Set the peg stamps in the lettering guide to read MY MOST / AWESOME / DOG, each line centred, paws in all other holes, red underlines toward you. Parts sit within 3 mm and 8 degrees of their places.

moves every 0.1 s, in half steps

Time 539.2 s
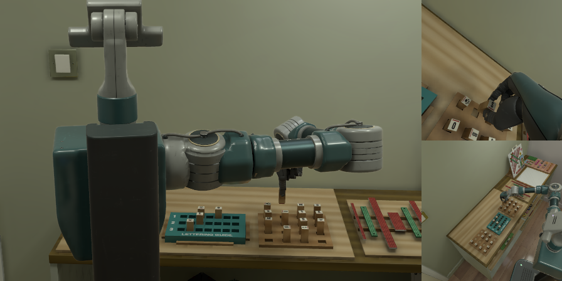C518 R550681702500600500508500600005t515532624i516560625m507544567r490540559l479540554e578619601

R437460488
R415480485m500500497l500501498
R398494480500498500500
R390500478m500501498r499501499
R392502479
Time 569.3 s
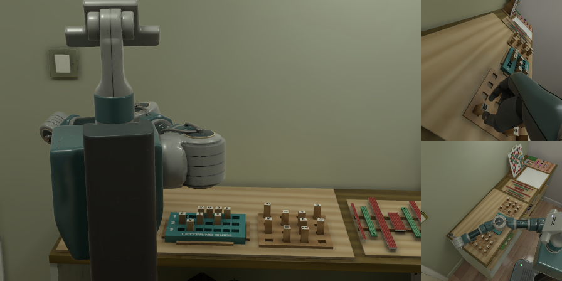C518 R425688709501600500600499501012t515528624i515566626m506544574r490540566l479539559e461624657

hold
R500502498
R500516498500498502500
R500530498t500502500i500497500e497532495
R501534496t500504500i500495500
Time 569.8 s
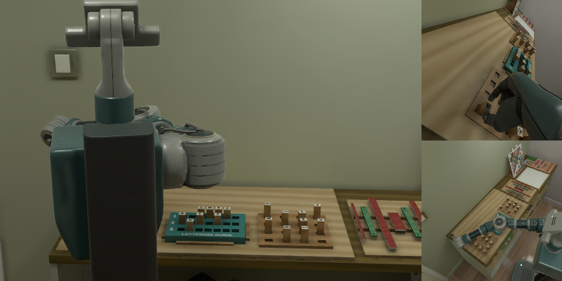C518 R425692710500600500600500502011t515529624i515565626m506544574r490540566l479539559e461626657

R501530496i500495500
R501516496t500503500i500494500
Rt500501500i500496500
Rt501504499i501494498m500500499
Rt501510497i502490496m500500497r500500497l500500498
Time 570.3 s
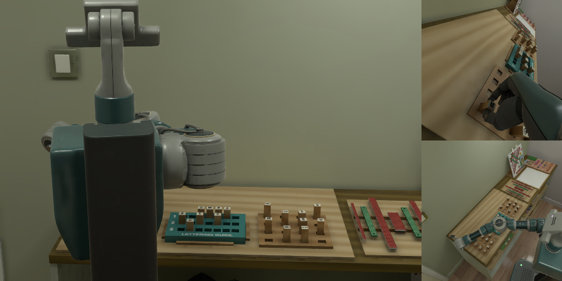C518 R425695709500600500600500502006t515531624i516560626m506544574r490540566l479539559e460629656

Rt501514496i502487495l501500497
Rm500500497r500500497
Rt501514496i502487496m500500497r500500497l501501497
Rm500500497
Rm500500497r500500497l500500498
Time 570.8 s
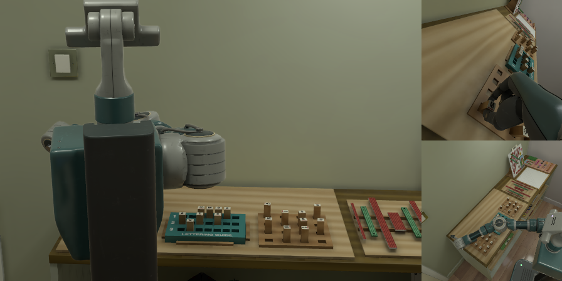C518 R425695709500600500600500502005t515532624i516560625m506544569r490540561l479540555e460629656

Rm500500497r500501497l500500498
hold
Rm500500497r500501497l500501498
hold
R500490498
R500472498t502514496m500501497r500501499l500501499
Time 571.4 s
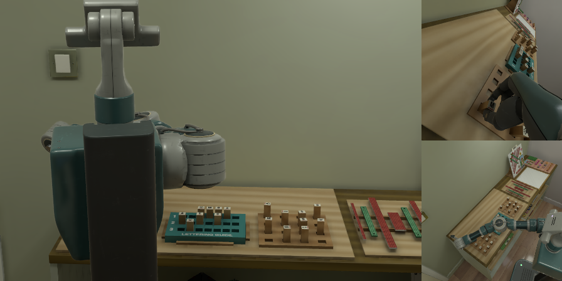C518 R425695709500600500600500502005t515532624i516560625m507545565r490541557l478540552e460629656

R505448497500494500500
R512426495500484500500
R525424492500468500500
R544436489500450500500
R570460485498438500500
